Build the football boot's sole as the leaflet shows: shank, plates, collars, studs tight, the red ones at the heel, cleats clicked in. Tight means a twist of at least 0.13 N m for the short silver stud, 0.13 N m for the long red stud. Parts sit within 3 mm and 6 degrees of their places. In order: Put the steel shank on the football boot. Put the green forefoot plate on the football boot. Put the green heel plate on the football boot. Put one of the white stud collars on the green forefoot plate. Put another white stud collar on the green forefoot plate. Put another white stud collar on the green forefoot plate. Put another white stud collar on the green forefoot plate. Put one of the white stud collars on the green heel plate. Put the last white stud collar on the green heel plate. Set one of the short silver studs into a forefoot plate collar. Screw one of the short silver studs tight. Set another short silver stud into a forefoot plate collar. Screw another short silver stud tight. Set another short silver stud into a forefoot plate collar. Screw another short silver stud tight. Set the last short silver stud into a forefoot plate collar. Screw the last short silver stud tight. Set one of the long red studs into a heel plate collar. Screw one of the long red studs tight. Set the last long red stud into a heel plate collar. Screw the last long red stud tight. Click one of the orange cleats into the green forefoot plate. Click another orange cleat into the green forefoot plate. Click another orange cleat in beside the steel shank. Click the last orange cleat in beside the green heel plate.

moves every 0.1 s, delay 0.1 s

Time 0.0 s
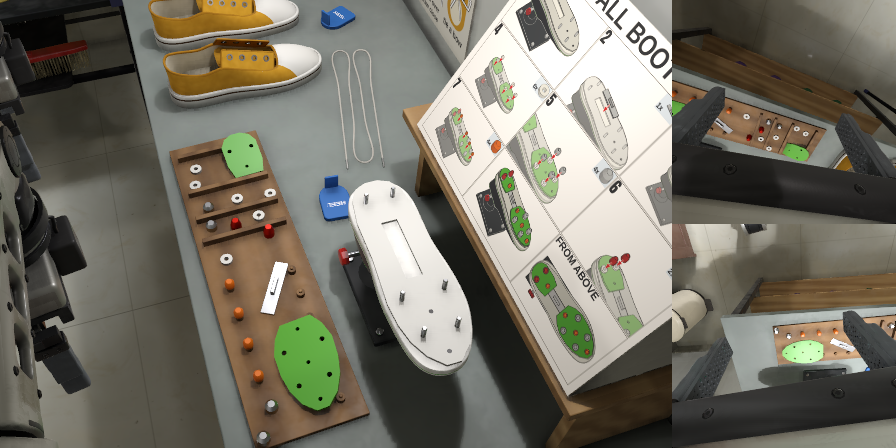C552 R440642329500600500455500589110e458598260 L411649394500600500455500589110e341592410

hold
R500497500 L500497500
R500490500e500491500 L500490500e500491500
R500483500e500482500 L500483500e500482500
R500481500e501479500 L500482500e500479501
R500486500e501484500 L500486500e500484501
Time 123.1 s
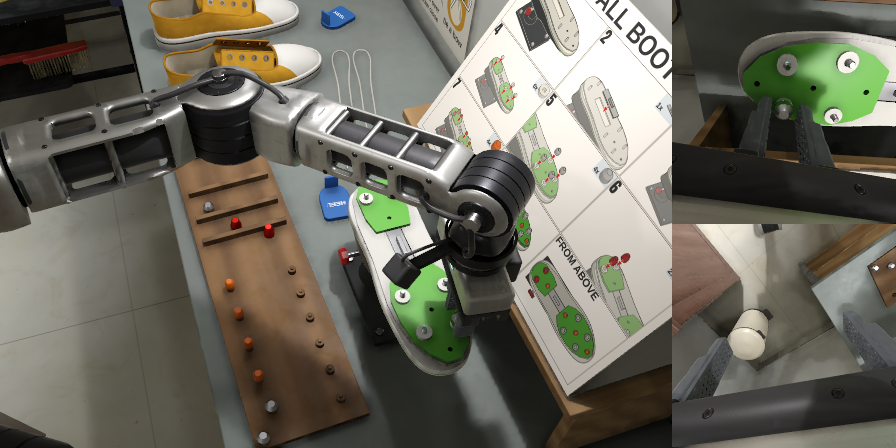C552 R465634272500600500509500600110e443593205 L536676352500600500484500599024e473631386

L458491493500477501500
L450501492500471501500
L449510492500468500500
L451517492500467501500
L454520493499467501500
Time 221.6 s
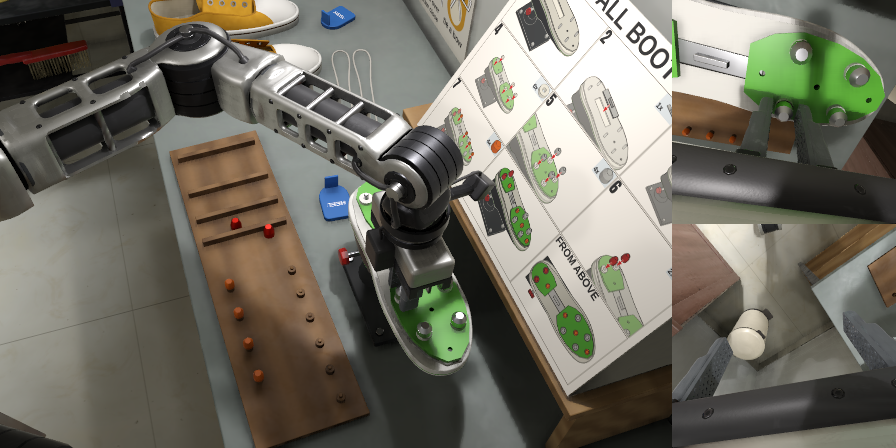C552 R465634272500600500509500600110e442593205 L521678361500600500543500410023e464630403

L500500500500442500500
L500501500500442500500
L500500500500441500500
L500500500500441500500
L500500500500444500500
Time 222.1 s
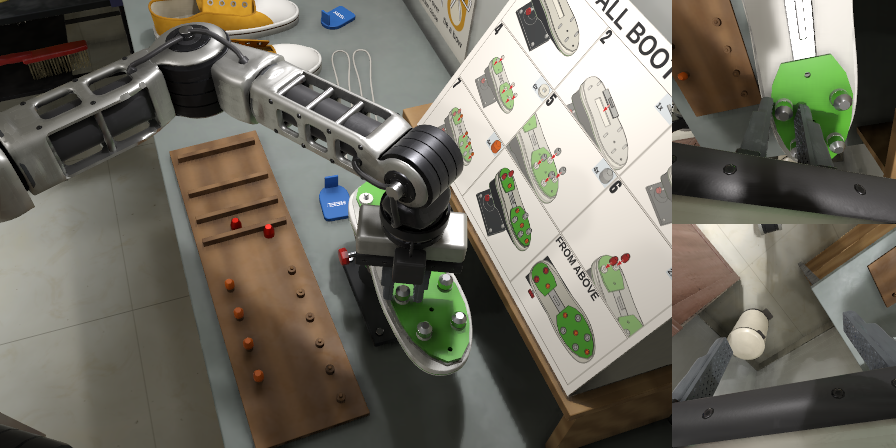C552 R465634272500600500509500600110e442593205 L521678361500600500600500500023e464630403

L500500500500454500500
L500500500500467500486
L500500500500483500500
L500500500500495500500
hold
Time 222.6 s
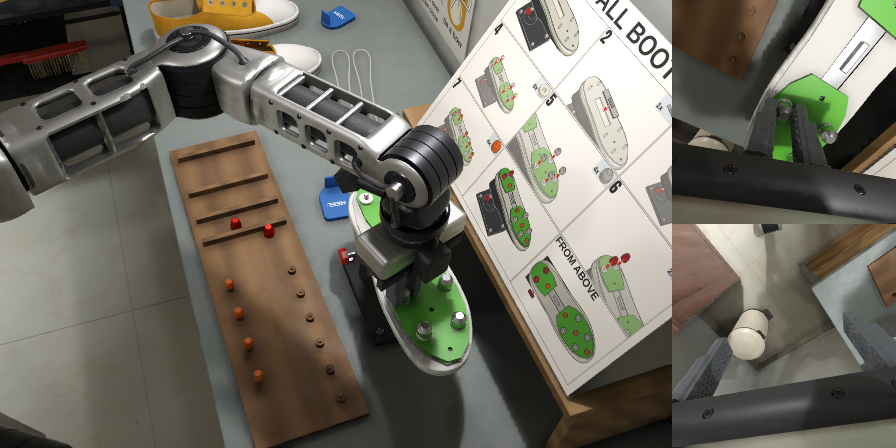C552 R465634272500600500509500600110e442593205 L521678361500600500580500559016e464631403

hold
hold
L500500500500512500500e500496500
L500500500500527500500
L500500500500542500500
L500500500500552500500
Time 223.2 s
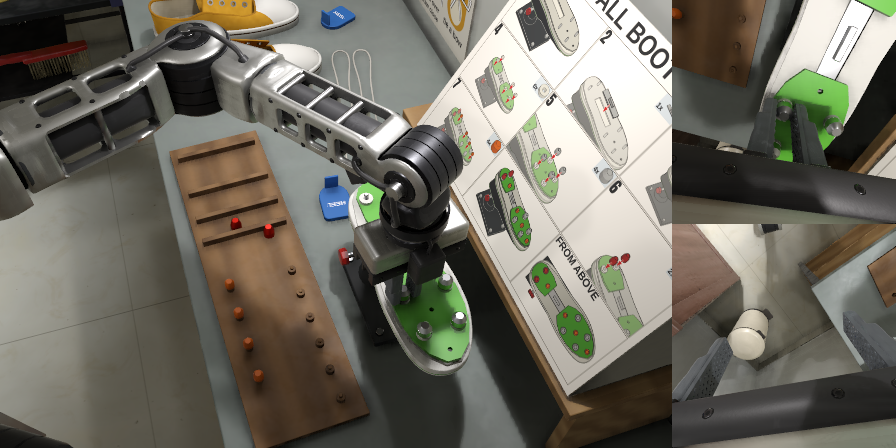C552 R465634272500600500509500600110e442593205 L521678361500600500594500535016e464630403

L500500500500557500500
L500500500500559500500
L500500500500559500500
L500500500500558500500
L500500500500558500500
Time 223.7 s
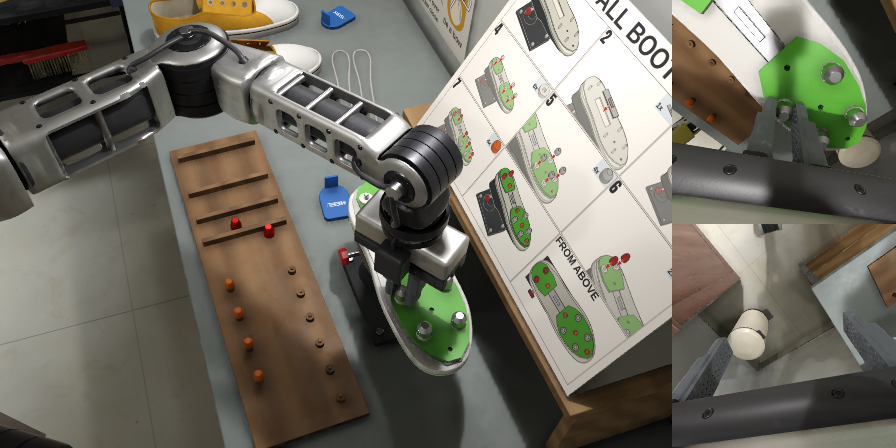C552 R465634272500600500509500600110e442593205 L521678361500600500573500432016e464631403

L500500500500558500500
L500500500500558500500e501497499
L500500500500559500500
L500500500500559500500
L500500500500558500500
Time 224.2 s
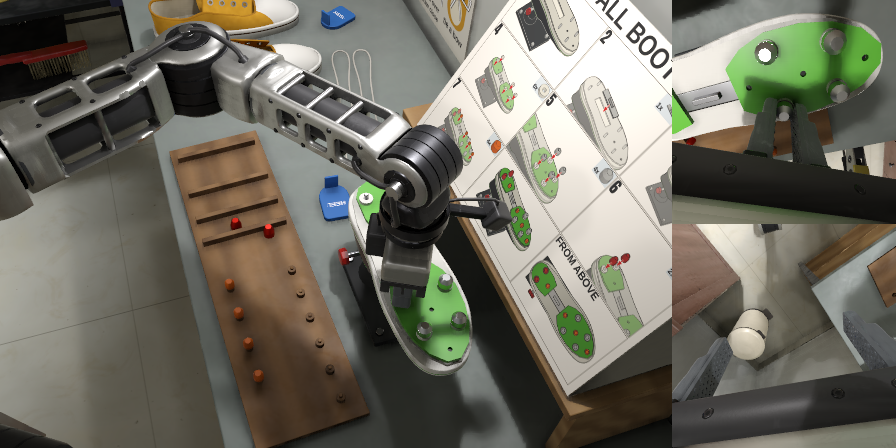C552 R465634272500600500509500600110e442593205 L521678361500600500471500404016e464630403

L500500500500558500500
L500500500500559500500
L500500500500559500500
L500500500500558500500
L500500500500558500500
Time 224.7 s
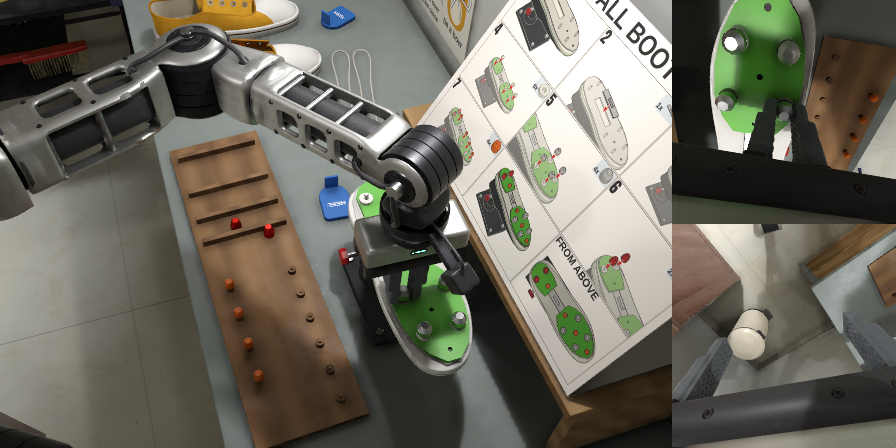C552 R465634272500600500509500600110e442593205 L521678361500600500401500484016e464631403

L500500500500559500500e501497499
L500500500500559500500
L500500500500558500500
L500500500500558500500
L500500500500559500500
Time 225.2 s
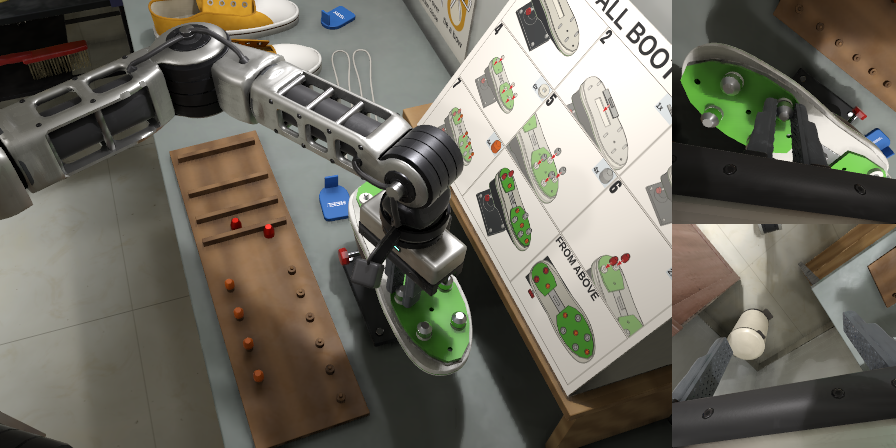C552 R465634272500600500509500600110e442592205 L521678361500600500443500582016e464630403

L500500500500559500500
L500500500500556500500
L500500500500546500500
L500500500500533500510
L500500500500518500507
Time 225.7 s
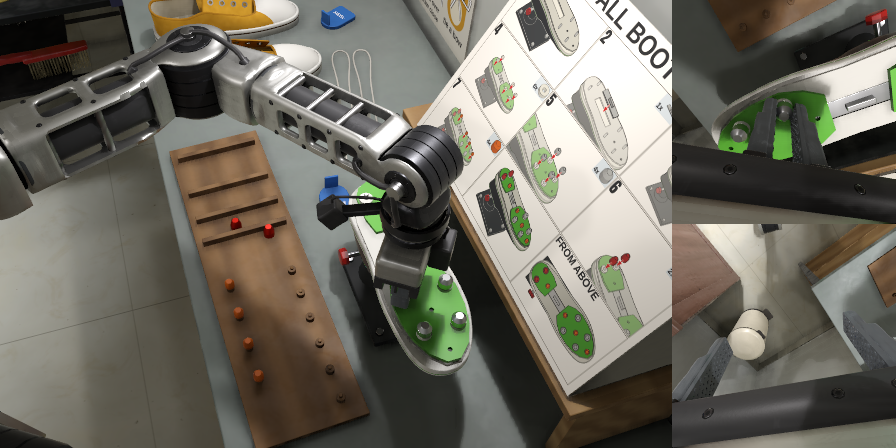C552 R465634272500600500509500600110e442592205 L521678361500600500537500593016e464631403

hold
hold
L500500500500497500500
L500500500500487500500
L500500500500475500500
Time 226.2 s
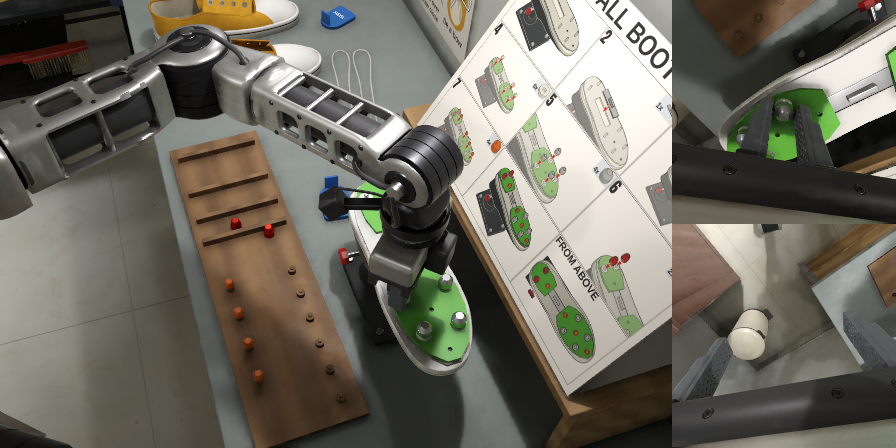C552 R465634272500600500509500600110e442592205 L521678361500600500542500591023e464631403

L500500500500460500500e499496500
L500500500500447500500
L500499500500442500500
L500500500500442500500
L500501500500442500500
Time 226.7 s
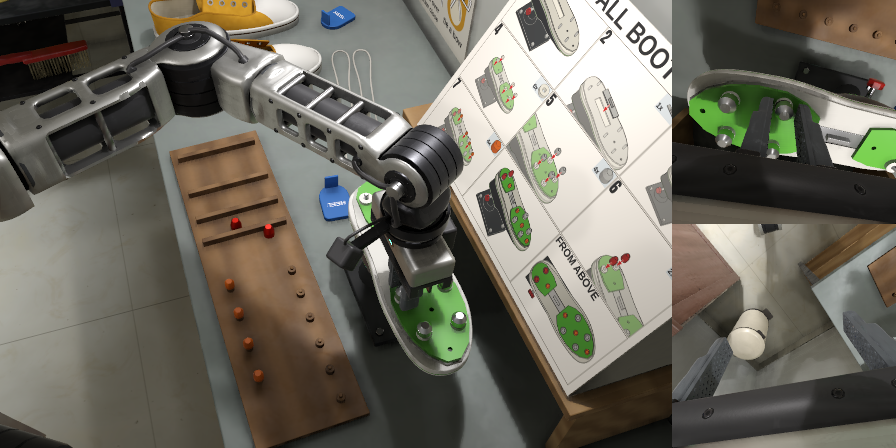C552 R465634272500600500509500600110e442593205 L521678361500600500456500590023e464630403

L500500500500441500500
L500500500500441500500
L500500500500442500500
L500500500500442500500
L500500500500441500500
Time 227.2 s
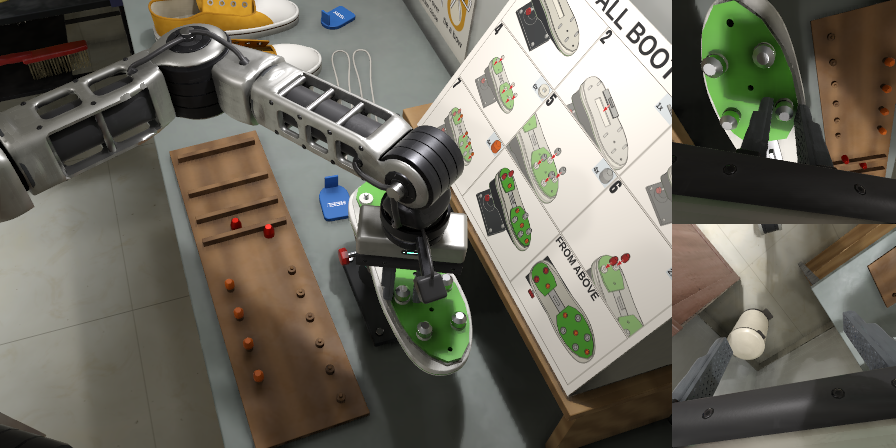C552 R465634272500600500509500600110e442593205 L521678361500600500400500500023e464631403

L500500500500441500500e500497500
L500500500500442500500
L500500500500442499500
L500500500500442500500
L500500500500441500500
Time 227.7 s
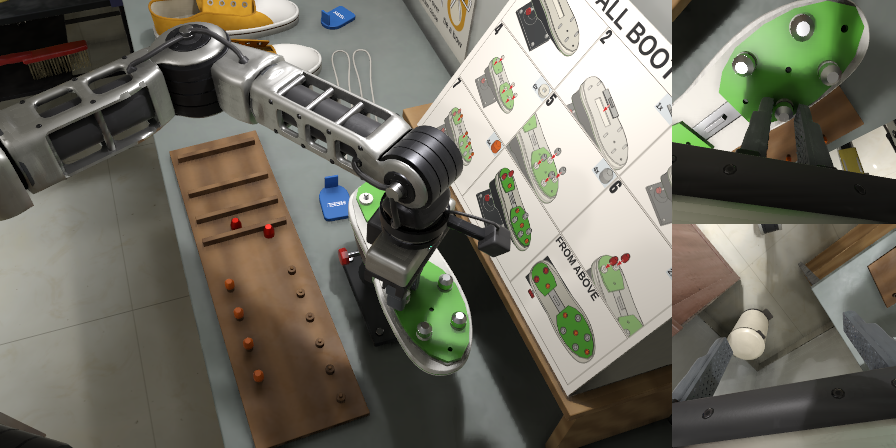C552 R465634272500600500509500600110e442593205 L521678361500600500457500410023e464630403

L500500500500441500500
L500500500500442500500
L500500500500442500500e501497499
L500500500500442500500
L500500500500441500500
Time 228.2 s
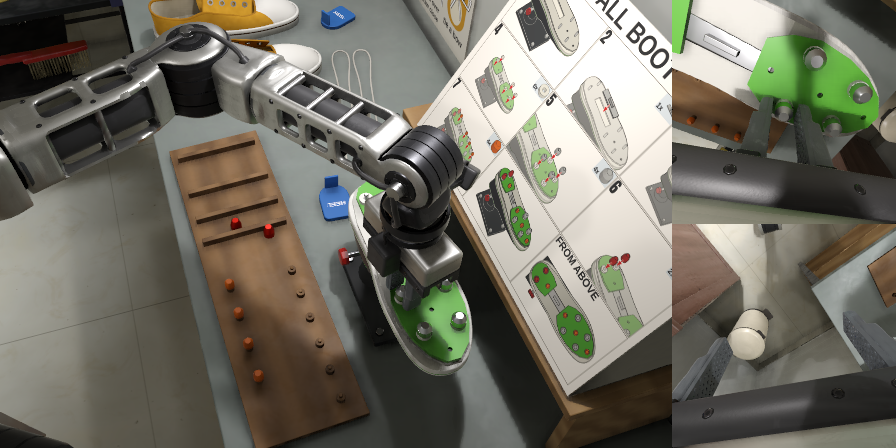C552 R465634272500600500509500600110e442593205 L521678361500600500562500422023e464630403

L500500500500441500500
L500500500500442500500
L499500500500442500500
L500500500500444500500
L500500500500454500500
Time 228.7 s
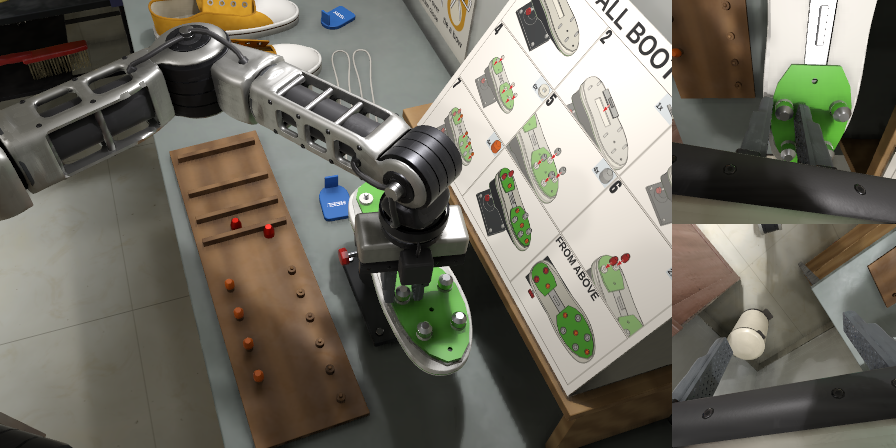C552 R465634272500600500509500600110e442593205 L521678361500600500598500522023e463631403

L500500500500467500486
L500500500500482500500e501497499
hold
hold
hold
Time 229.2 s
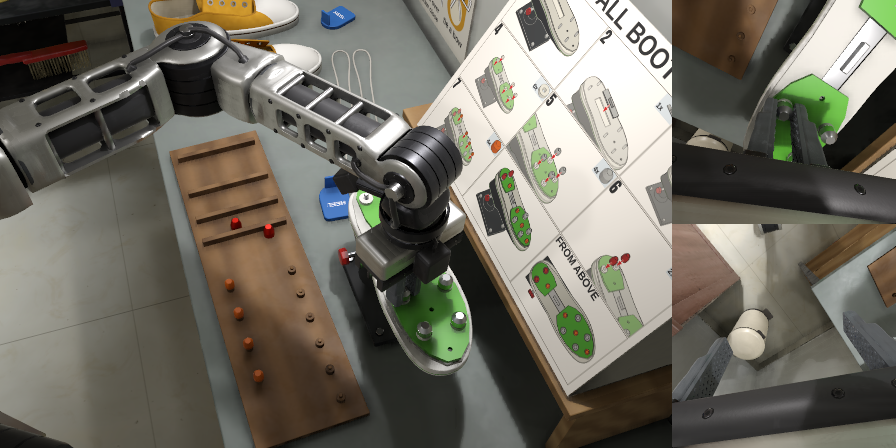C552 R465634272500600500509500600110e442592205 L521678361500600500580500560015e464630403

hold
L500500500500512500500
L500500500500527500500
L500500500500541501500
L500500500500552501500
L500500500500557500500
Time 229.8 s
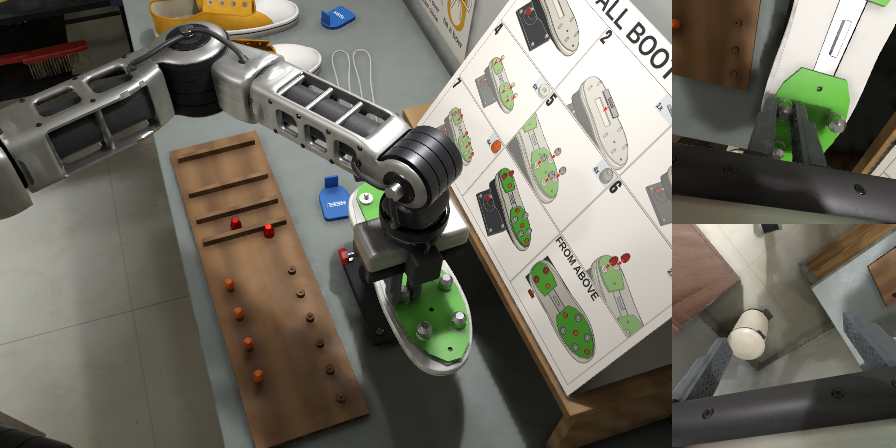C552 R465634272500600500509500600110e442592205 L521678361500600500597500526015e464630403

L500500500500558500500
L500500500500558500500
L500500500500558500500
L500500500500558500500
L500500500500558500500
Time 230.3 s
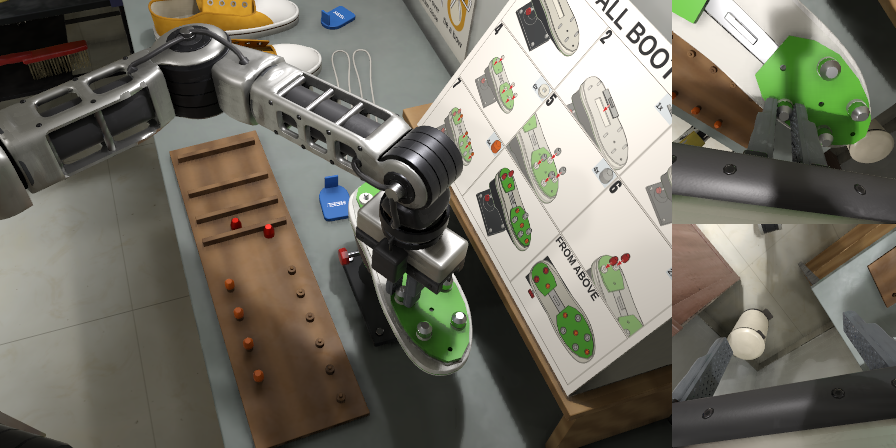C552 R465634272500600500509500600110e442592205 L521678361500600500566500425015e464631403

Re499500500 L500500500500558500500e500497500
L500500500500558500500
L500500500500558500500
L500500500500558500500
L500500500500558500500
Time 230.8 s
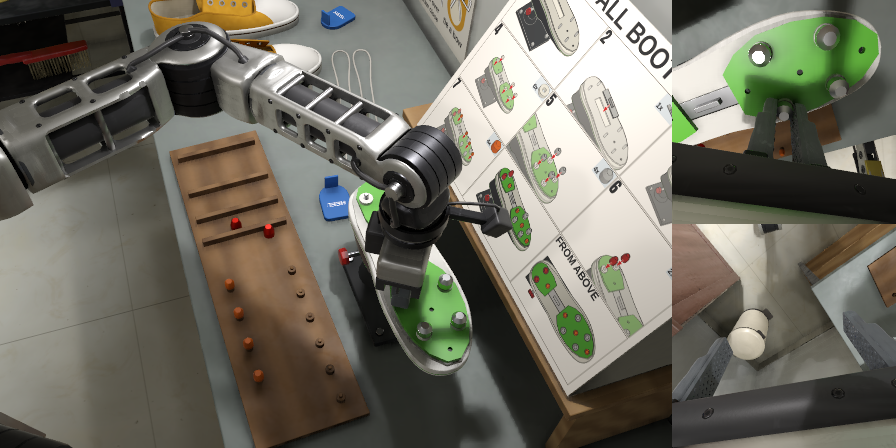C552 R465634272500600500509500600110e442592205 L521678361500600500462500407015e463630404

L500500500500558500500
L500500500500558500500
L500500500500558500500
L500500500500558500500
Re500500501 L500500500500558500500e500497499
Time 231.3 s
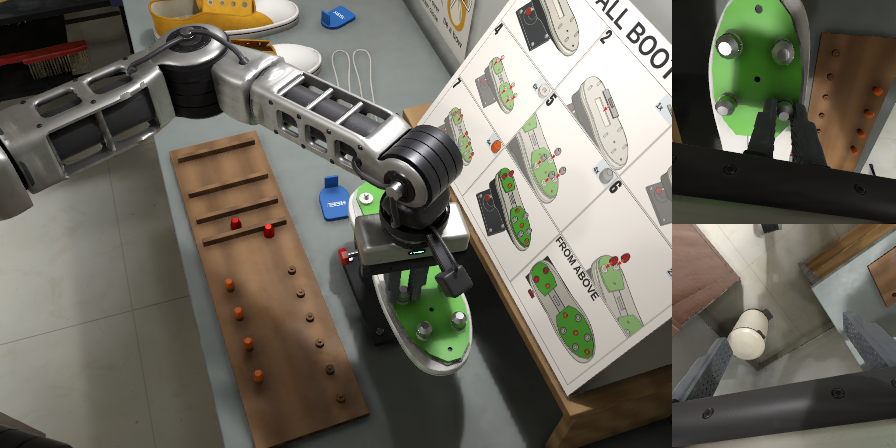C552 R465634272500600500509500600110e442592205 L521678361500600500400500493015e463631403

Re502503500 L500500500500558500500
L500500500500558500500
L500500500500559500500
L500500499500557500500
L500500499500547500500
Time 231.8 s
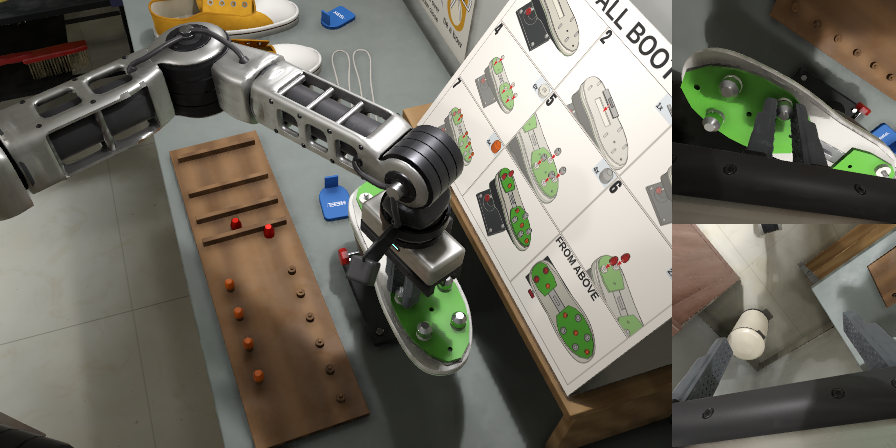C552 R465634272500600500509500600110e443593205 L521678361500600500449500586016e464630403

L500500500500534500500
L500500500500518500500
hold
hold
L500500500500500500510
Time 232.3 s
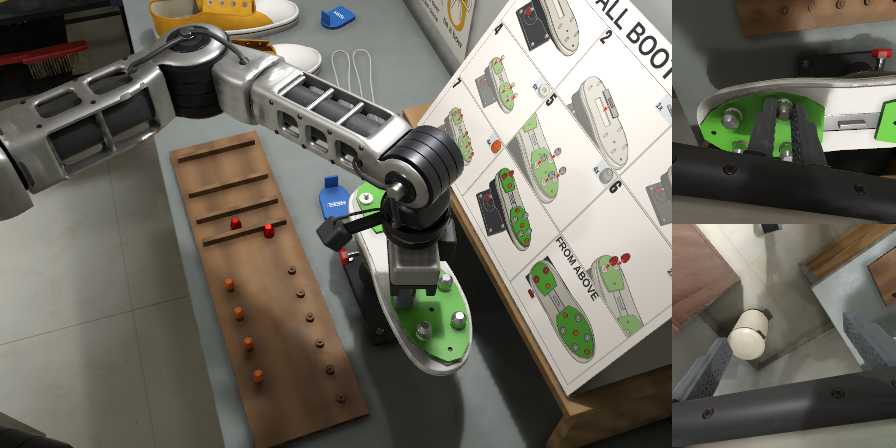C552 R465634272500600500509500600110e443593205 L521678361500600500499500600015e464631403

L500500500500500500509
L500498500
L498489501
L494481505500497500500
L482484518500487500500
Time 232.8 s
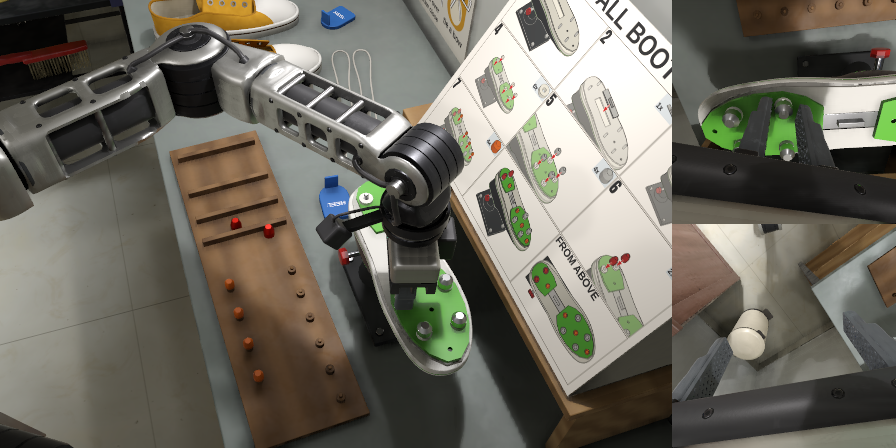C552 R465634272500600500509500600110e443593205 L521676361500600500499500600024e464630403

L470493530500477500500
L465502535500472500500
L464508534500470500500
L465511533500469501500
L467512532500469501500
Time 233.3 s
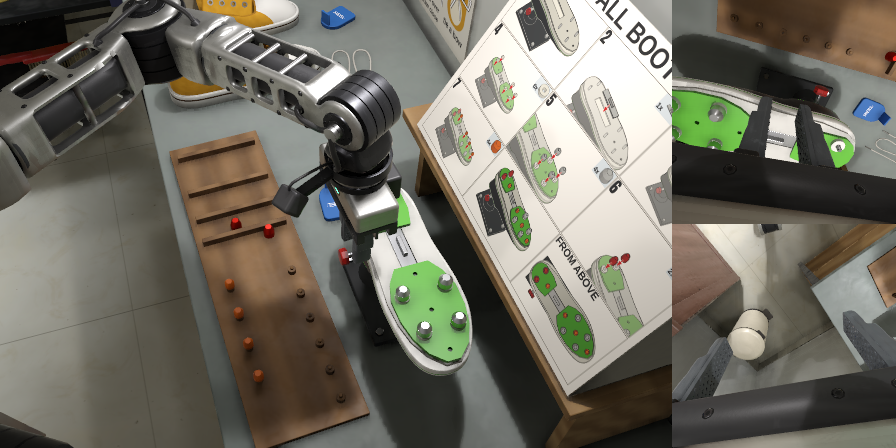C552 R465634272500600500509500600110e443593205 L506674376501600500458500591024e448630418

L468514531500469500500
L469515530500468500500
L470516529500468501500
L470517529500469501500
L470519529500469500500
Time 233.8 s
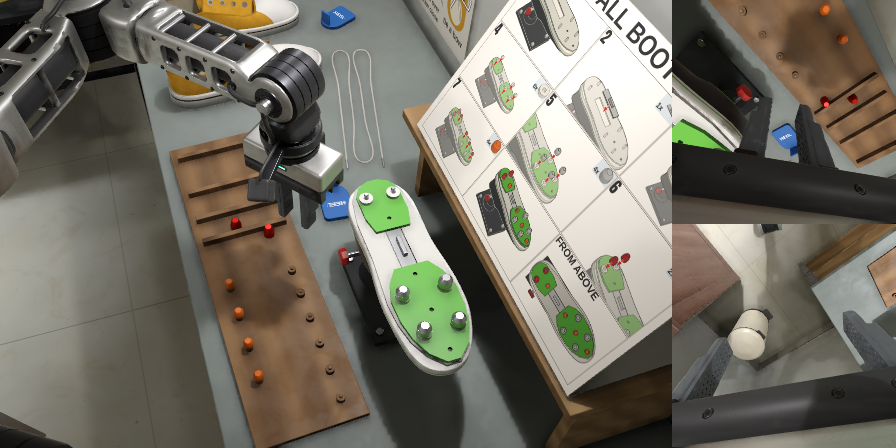C552 R465634272500600500509500600110e443593205 L488681393500600500414500550024e426632429

L470521529500469500500
L470524529500469500500
L470527529500469500500e462499502
L472532527500471500500e468500500
L477534523500475500500e476500500
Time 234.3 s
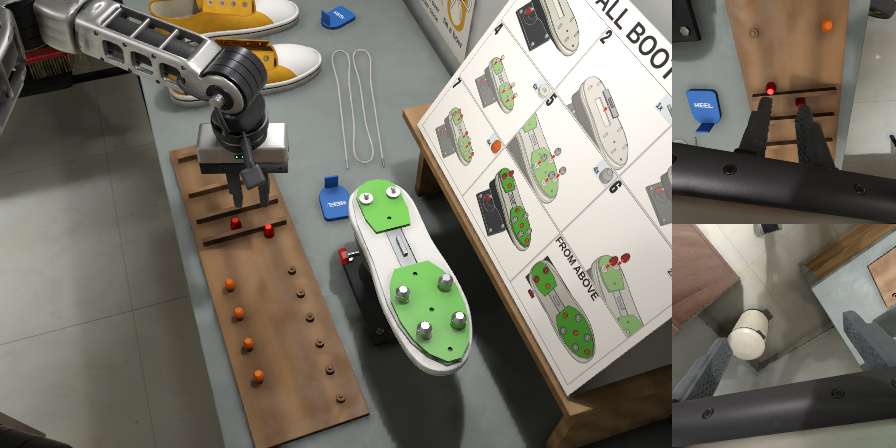C552 R465634272500600500509500600110e443593205 L471694409500600500400500492024e403631432

L485530515500485500500e488498499
L493523507500495500500
L497513502
hold
L501500500500500500500
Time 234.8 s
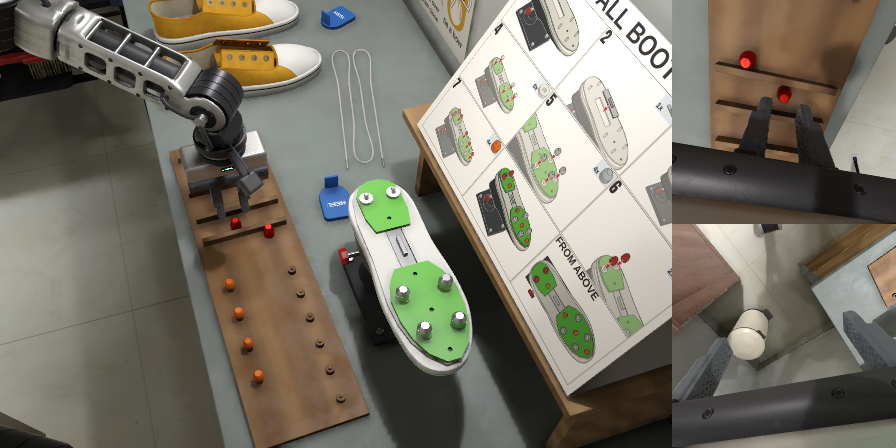C552 R465634272500600500509500600110e443593205 L464708416500600500405500468024e397631432

hold
L500501500
L500507499
L500514499
L501517499
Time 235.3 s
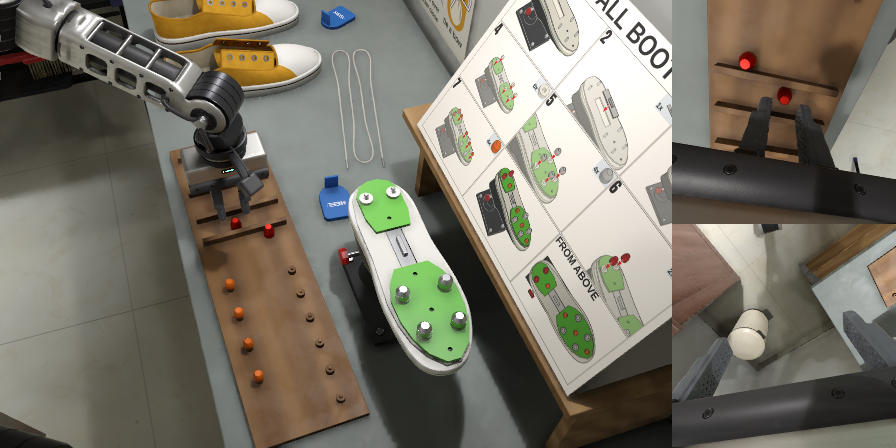C552 R465634272500600500509500600110e443593205 L464710416500600500405500468024e398631432

L500515500
L500511500
L500507500
L500504500
hold
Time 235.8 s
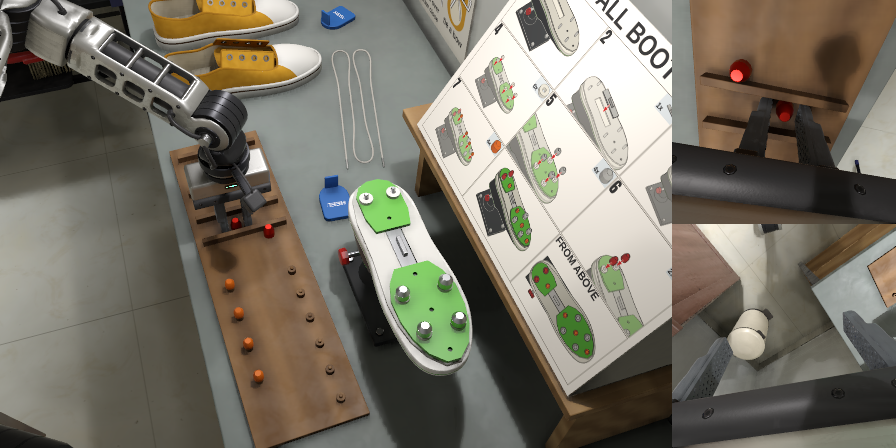C552 R465634272500600500509500600110e443593205 L464717416500600500405500468024e401631432

hold
hold
L500500500500500500475
hold
hold
hold
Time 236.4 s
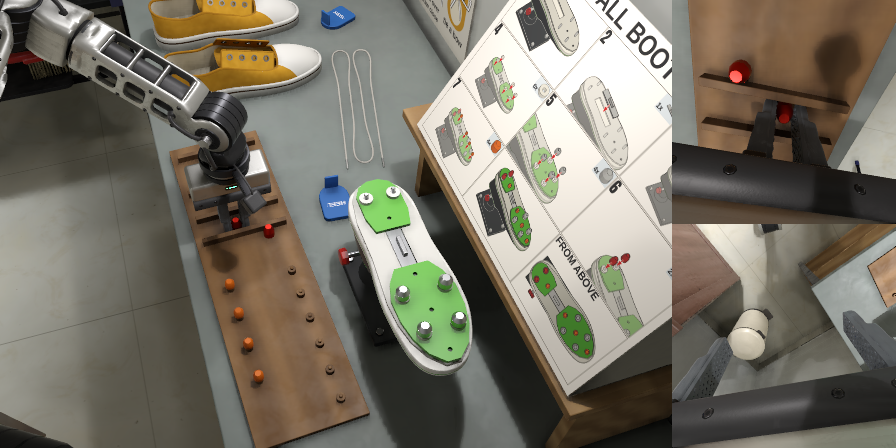C552 R465634272500600500509500600110e443593205 L464717416500600500405500468016e401631432

L500494500
L500484500
L502472499500494500500
L504463499500483500500
L508460498500475500500
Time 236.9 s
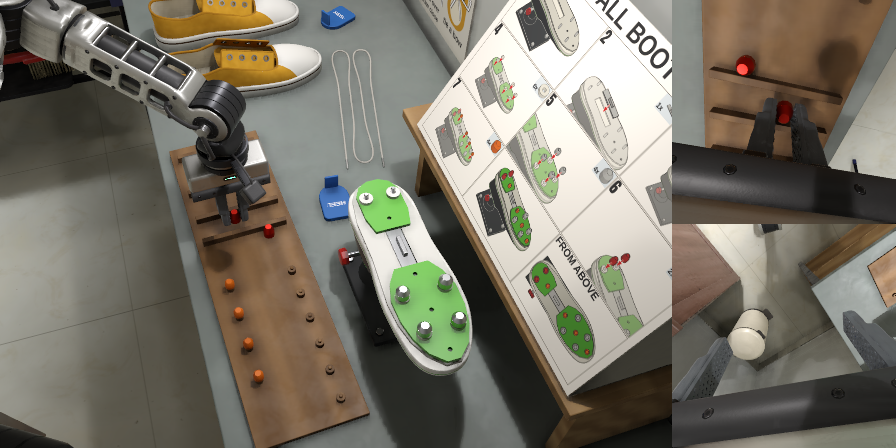C552 R465634272500600500509500600110e443593205 L464710416500600500407500464016e399630432

L512462497500471500500
L516465495500470500500
L519468494500470501500
L522471493500470501500
L524475493500470500500
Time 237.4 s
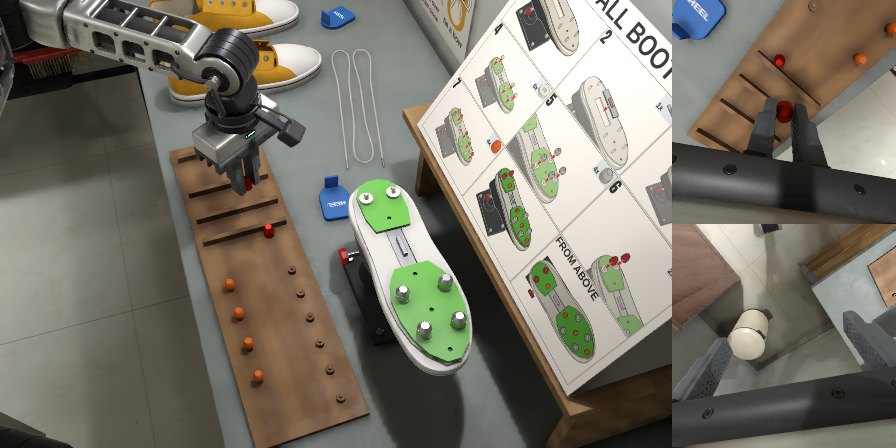C552 R465634272500600500509500600110e443593205 L471690414500600500438500421016e402631432

L526477493500470500500
L527479492500469500500
L528482491500469500500
L529483491500470500500
L531485491501470500500
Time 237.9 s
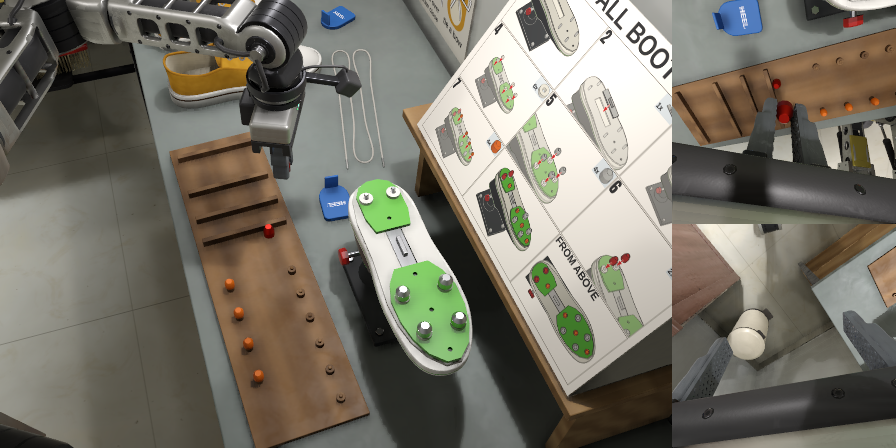C552 R465634272500600500509500600110e443593205 L486677409500600500492500400016e418631431

Re500500501 L532487491501469500500e533495490
L534488490500469499500
L536489489500470499500
L538493488500470500500
L541497488501471500500
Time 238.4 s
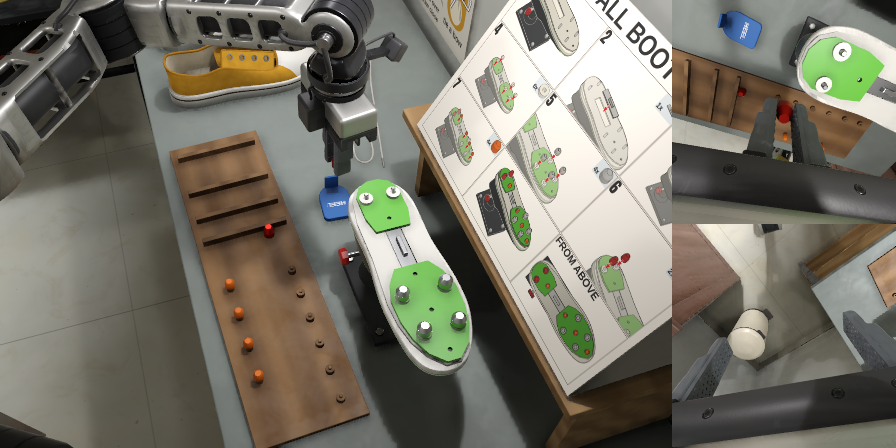C552 R465634272500600500509500600110e443593205 L504670404500600500549500413016e437629425

L534503490501478499500
L521510494500489499500
L510511498
L504506499
hold
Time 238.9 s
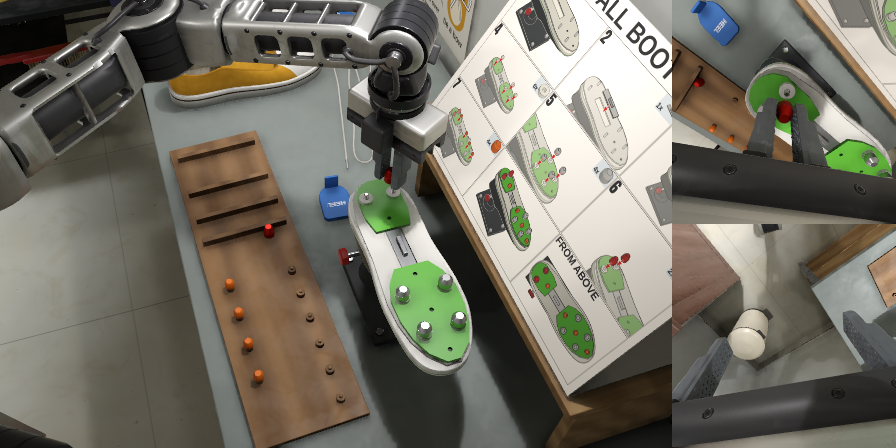C552 R465634272500600500509500600110e443593205 L519672399500600500574500433016e450629417

hold
hold
L500501501
L501503502
L502504503
L502505502
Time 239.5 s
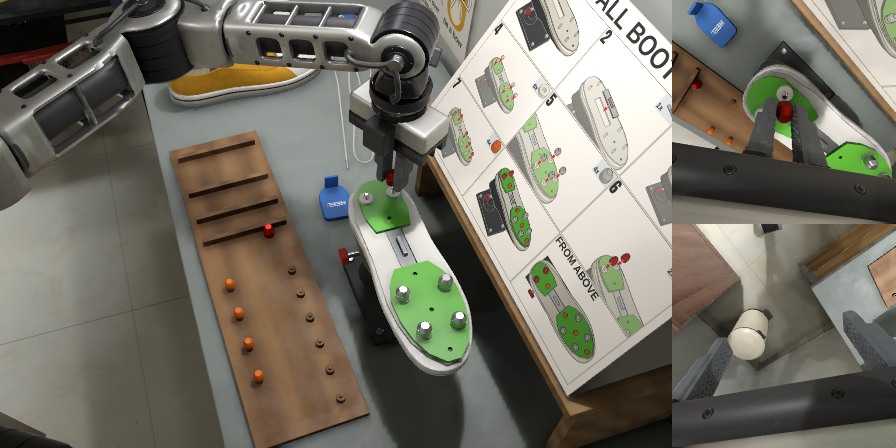C552 R465634272500600500509500600110e443593205 L520673400500600500574500433016e451630416

L501505501
L500505501
L500505500
L500505500
L500505500
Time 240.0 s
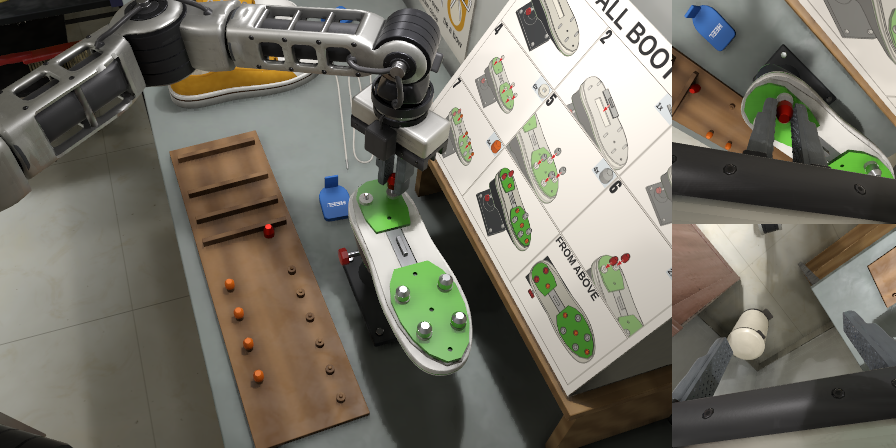C552 R465634272500600500509500600110e443593205 L520675400500600500574500433016e451631416

L500505500
L500504500
hold
hold
L500501500500511500500
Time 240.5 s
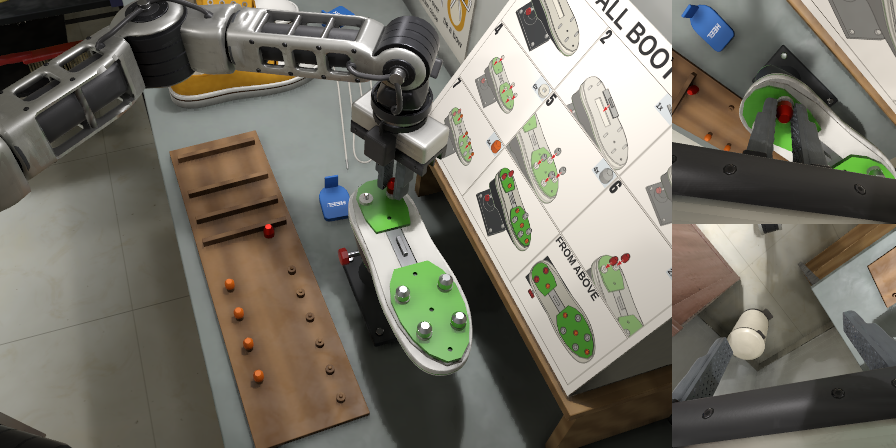C552 R465634272500600500509500600110e443593205 L520677400500600500574500433016e451631416

L500501500500524500500
L500501500500538500500
L500501500500548500500
L500501500500552500500
L500501500500552500500
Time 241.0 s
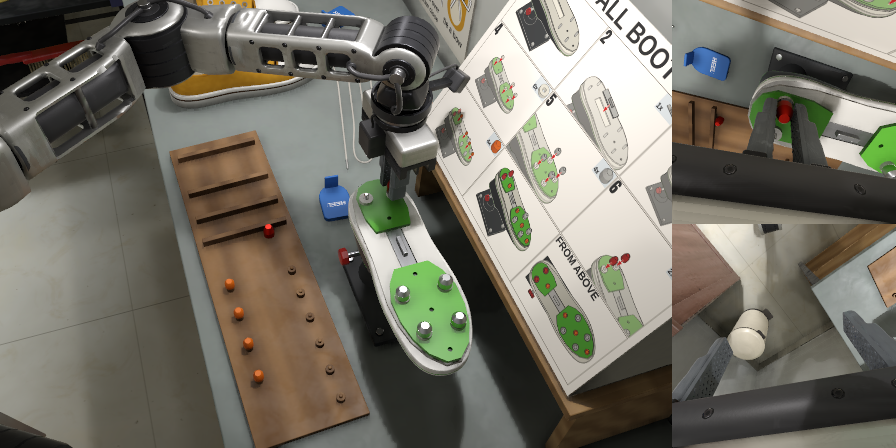C552 R465634272500600500509500600110e443593205 L520677401500600500529500404016e451631417

L501501500500552500500
Re500500500 L501500500500553500500e500497500
L501500500500553500500
L501500500500553500500
L501500500500553500500
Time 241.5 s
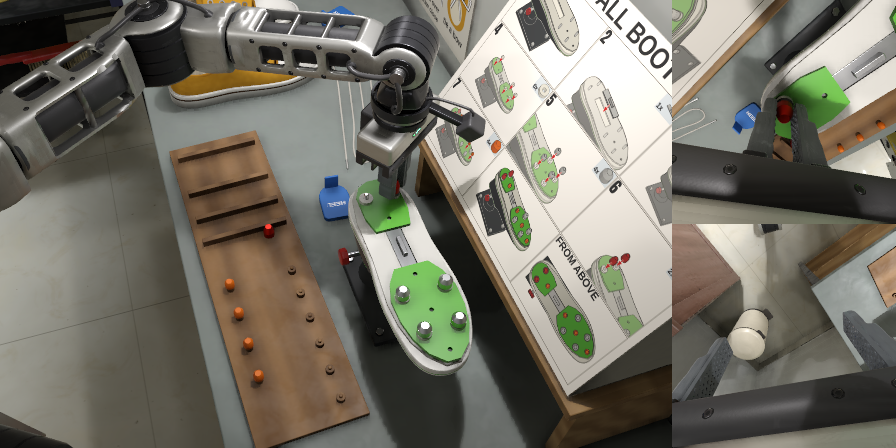C552 R465634272500600500509500600110e443593205 L520677401500600500434500425016e451631417

L501500500500553500500
L501500500500552500500
L501500499500552500500
L501500499500553500500
L500500499500553500500
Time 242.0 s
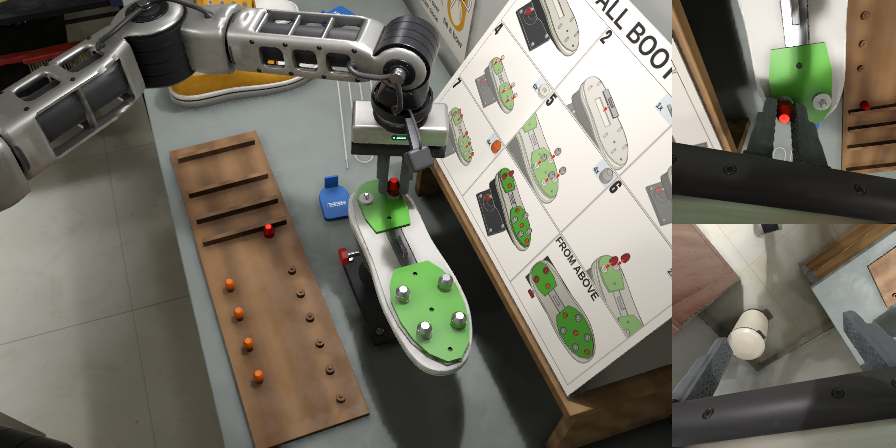C552 R465634272500600500509500600110e443593205 L521677401500600500401500515016e451631417

L500500499500553500500e501496499
L500500499500553501500
L500500499500553500500
L500500499500551500500
L500500499500541500500
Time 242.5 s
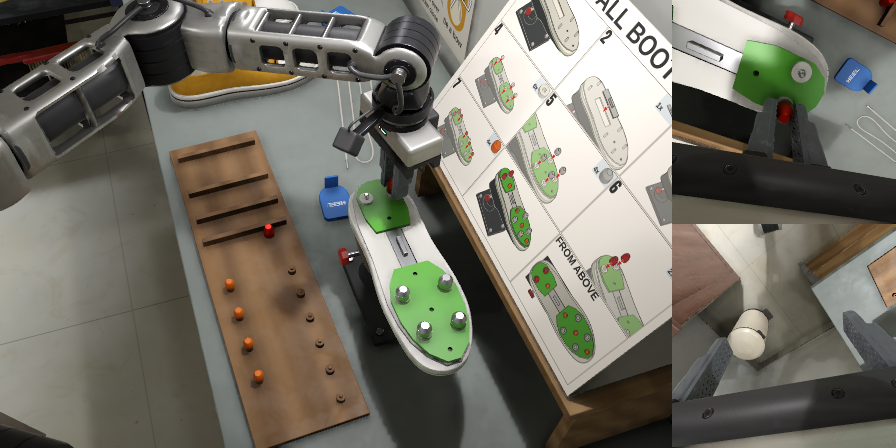C552 R465634272500600500509500600110e443593205 L521677401500600500461500592016e451631417

L500500499500529500510
L500500500500516500507
L500500500500503500500
L500500501500488500500
L500500500500474500500
